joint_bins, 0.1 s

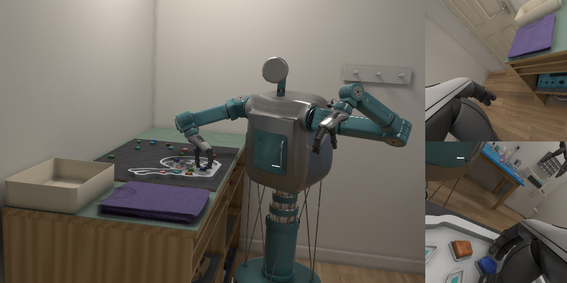R joints 72 44 -59 107 98 -78 -44, 448 -125 892, 0 0 -100, -17 99 0, 34, tips 15 22 125, 24 71 125, 6 71 125. L joints 115 104 -68 126 94 -87 23, 369 441 1080, 0 0 -100, -100 0 0, 96, tips 15 12 123, 21 -106 124, 4 -106 125. Torso joints 228. Base. Camera 1706 1303 1406, -66 -72 -21, -74 67 5

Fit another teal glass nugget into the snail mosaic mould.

129 133 131 132 129 129 136 78 128 128 128 128 128 128 128 128 128 128 128 128 128 128 128 128 255 128 128 128 128 128 128 128 128 128 128 128 128 128
